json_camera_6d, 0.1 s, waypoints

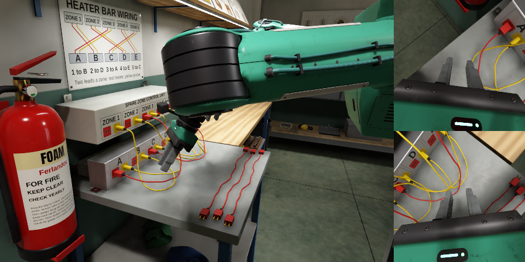R 60 -54 995, -24 69 69, 90 -11 42, 27. L -92 94 725, -50 86 11, -31 -30 90, 27. Base. Camera 424, 3 -95 -30
{"right": {"position": [0.060, -0.054, 0.995], "rotation": [-0.366, -0.719, 0.592, 0.899, -0.109, 0.423], "gripper": 0.027}, "left": {"position": [-0.092, 0.094, 0.725], "rotation": [-0.805, -0.417, -0.422, -0.315, -0.303, 0.900], "gripper": 0.027}, "base": [0.000, 0.000, 0.000]}

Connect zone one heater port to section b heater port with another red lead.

{"right": {"position": [0.103, -0.045, 1.020], "rotation": [-0.234, -0.730, 0.642, 0.959, -0.066, 0.275], "gripper": 0.027}, "left": {"position": [-0.061, 0.099, 0.710], "rotation": [-0.755, -0.372, -0.540, -0.465, -0.276, 0.841], "gripper": 0.025}, "base": [0.000, 0.000, 0.000]}
